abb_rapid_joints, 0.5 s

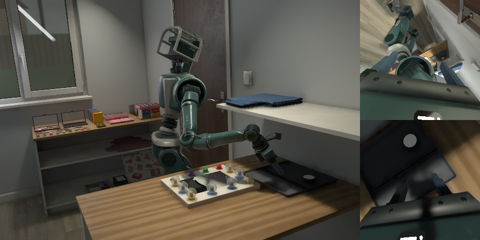R joints -19 47 46 88 -117 75 -29, 348 -643 85, 54 -4 -84, -6 -100 1, 63. L joints 153 -6 76 125 20 105 126, 101 362 418, 14 -57 -81, 84 -37 40, 110. Torso joints 380. Base. Camera -255 -1894 618, 14 97 -21, 99 -15 -6
T_ROB_R: MoveAbsJ [-19.4,46.7,46.3,88.0,-117.1,75.1,-29.3], vmax, fine, tool0;
T_ROB_R: g_MoveTo 62.7;
T_ROB_L: MoveAbsJ [152.9,-6.1,76.0,125.2,19.6,104.8,125.7], vmax, fine, tool0;
T_ROB_L: g_MoveTo 110.0;
Set_torso [379.8];
Set_base [0.0,0.0,0.0];

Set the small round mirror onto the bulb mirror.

T_ROB_R: MoveAbsJ [9.3,53.8,17.0,66.3,-119.1,71.1,-32.5], vmax, fine, tool0;
T_ROB_L: MoveAbsJ [153.0,-6.0,75.9,125.3,19.6,104.6,125.6], vmax, fine, tool0;
Set_base [0.1,0.1,0.0];
